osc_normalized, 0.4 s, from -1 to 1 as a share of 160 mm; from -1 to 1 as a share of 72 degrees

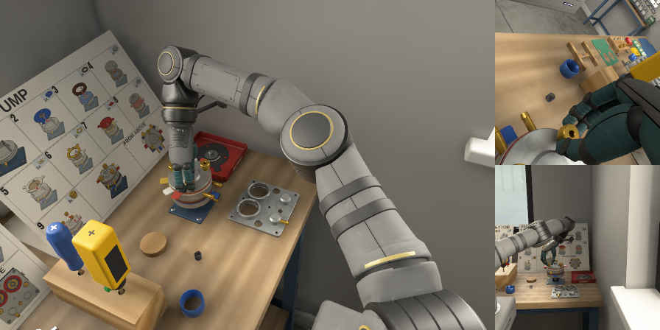R 478 -205 107, 0 -1 -100, -34 94 -1, 12, tips 13 27 105, 20 52 105, 5 51 106. Base. Camera 143 204 638, 33 -64 -69, -90 -43 -3

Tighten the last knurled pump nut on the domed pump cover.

[-0.004, -0.003, 0.000, -0.001, -0.006, -0.436, 1.00, 0.000, 0.000, 0.000, -0.002, -0.010, -0.002, 0.002, -0.008, 0.000, 0.000, 0.000, 0.000]
